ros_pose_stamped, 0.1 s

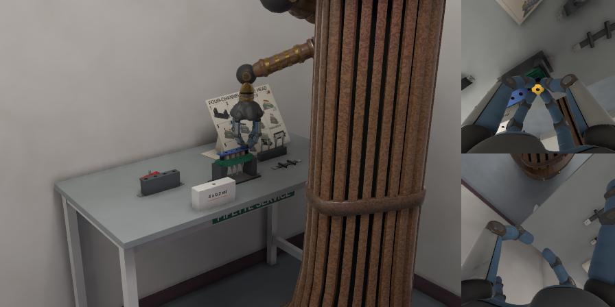R 470 -206 169, 0 -1 -100, 91 42 0, 32, tips 0 -25 163, 146 0 157, 0 26 163, -146 0 157. L 448 246 148, -1 0 -100, 60 -80 -1, 19, tips 0 19 178, 20 -1 178, -1 -19 178, -19 0 178. Base. Camera -1631 800 909, 91 -21 -35, -23 -97 -1
right_pose: {position: {x: 0.4704, y: -0.2062, z: 0.1693}, orientation: {x: 0.539, y: 0.842, z: -0.002, w: 0.002}}
right_gripper: {position: 0.0317}
right_thumb: {thumb_x: 0.0000, thumb_y: -0.0253, thumb_z: 0.1626}
right_index: {index_x: 0.1458, index_y: 0.0000, index_z: 0.1575}
right_middle: {middle_x: -0.0001, middle_y: 0.0260, middle_z: 0.1631}
right_ring: {ring_x: -0.1459, ring_y: 0.0000, ring_z: 0.1575}
left_pose: {position: {x: 0.4477, y: 0.2462, z: 0.1479}, orientation: {x: -0.948, y: -0.319, z: 0.003, w: 0.002}}
left_gripper: {position: 0.0190}
left_thumb: {thumb_x: 0.0000, thumb_y: 0.0192, thumb_z: 0.1778}
left_index: {index_x: 0.0200, index_y: -0.0008, index_z: 0.1780}
left_middle: {middle_x: -0.0015, middle_y: -0.0195, middle_z: 0.1781}
left_ring: {ring_x: -0.0185, ring_y: 0.0005, ring_z: 0.1776}
base: {forward: 0.0000, left: 0.0000, turn_left: 0.000}

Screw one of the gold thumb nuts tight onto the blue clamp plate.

right_pose: {position: {x: 0.4706, y: -0.2059, z: 0.1692}, orientation: {x: 0.539, y: 0.842, z: -0.002, w: 0.002}}
right_gripper: {position: 0.0319}
right_thumb: {thumb_x: 0.0000, thumb_y: -0.0254, thumb_z: 0.1626}
right_index: {index_x: 0.1453, index_y: 0.0000, index_z: 0.1578}
right_middle: {middle_x: -0.0001, middle_y: 0.0261, middle_z: 0.1631}
right_ring: {ring_x: -0.1467, ring_y: 0.0000, ring_z: 0.1571}
left_pose: {position: {x: 0.4477, y: 0.2458, z: 0.1485}, orientation: {x: -0.996, y: -0.089, z: 0.005, w: -0.001}}
left_gripper: {position: 0.0043}
left_thumb: {thumb_x: 0.0000, thumb_y: 0.0115, thumb_z: 0.1741}
left_index: {index_x: 0.0070, index_y: 0.0010, index_z: 0.1710}
left_middle: {middle_x: 0.0003, middle_y: -0.0057, middle_z: 0.1709}
left_ring: {ring_x: -0.0064, ring_y: -0.0001, ring_z: 0.1713}
base: {forward: 0.0001, left: -0.0001, turn_left: 0.000}
